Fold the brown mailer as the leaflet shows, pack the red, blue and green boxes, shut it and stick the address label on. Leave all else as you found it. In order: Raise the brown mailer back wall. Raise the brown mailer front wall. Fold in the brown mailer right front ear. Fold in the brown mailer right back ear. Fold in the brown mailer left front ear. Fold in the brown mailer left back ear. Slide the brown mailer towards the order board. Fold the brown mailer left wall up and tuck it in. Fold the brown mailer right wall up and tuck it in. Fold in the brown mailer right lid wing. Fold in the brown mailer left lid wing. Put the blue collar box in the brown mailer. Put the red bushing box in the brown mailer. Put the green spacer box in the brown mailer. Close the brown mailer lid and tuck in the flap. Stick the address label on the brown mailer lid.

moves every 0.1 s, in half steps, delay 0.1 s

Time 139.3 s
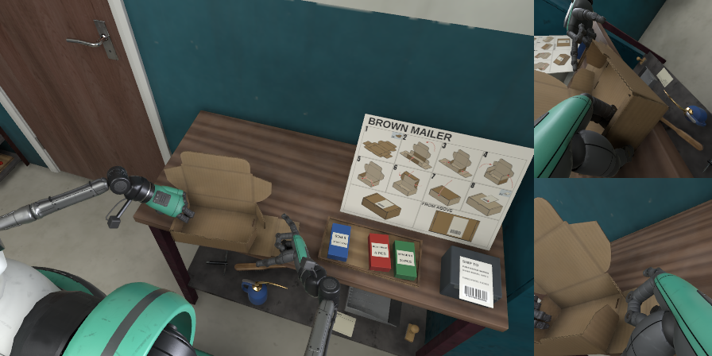C552 R500725369412538530532499595090t515488623i520538568m504648607r490540566l478539559e506682258 L436731396511595531405501530006t515458623i523436625m506438624r490457555l478458551e337678348

Rt500516501i504542550m502457510 L502484494496486501500t500501500i500499500m500499500
Rt500514500 L504476489489476502500t500501500i500498500m500498500
Rt500513500m500490500 L502458488485478501500t500502500i500497500m500498500
Rt500505500m500488500 L501442490484488498500t500503500i500497500m500497500
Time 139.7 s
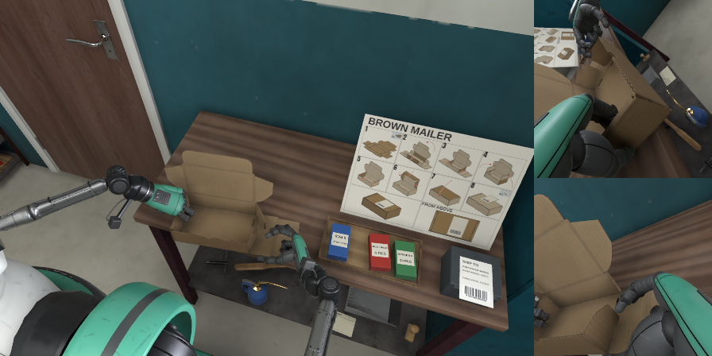C552 R500725369412538530532499595063t515506624i523573624m506595625r490540566l479539560e506682258 L436728394508596528402501522009t515460624i523435625m506436624r490457555l478458551e337678347

Rt500505500m500488500 L498432493484496496500t500513500i500492500m500492500r500501502l500501501
Rt500504500m500489500 L503434492484498496500t500519500i500487500m500487500r500502506l501503503
Rt500509500i500496500m500499500r500500499l500500499 L529458489490486499500t500517500r500501504l501502506
Rt500501500i500500501m500499500r500499500 L561488484497472503500i500496500m500496500r501503504l501501504
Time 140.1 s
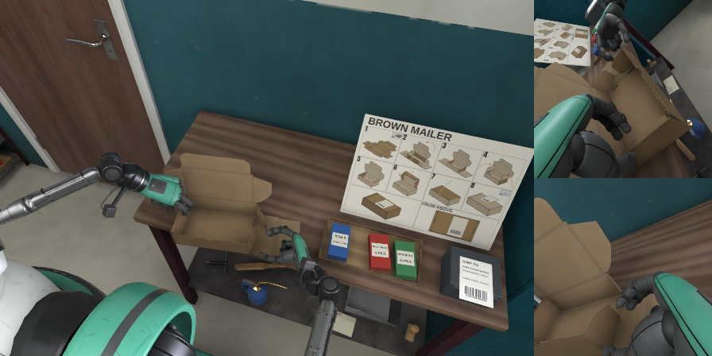C552 R500725369412538530532499595050t515515624i524577625m506581625r490540566l479539560e506682258 L436716392508598518401505516029t515471624i523426625m506428624r490458558l478459552e336676350

Rt500502500i500499500m500497500r500499500 L580508480500466506500t500505500i500501500m500501500r500502504
Rt500498500i500502500r500500501 L579518482501466504500i500503501m500501501l500500502
Rl500500501 L557540491501476503500r500500502
L530562500501486503500i500502500r500500502
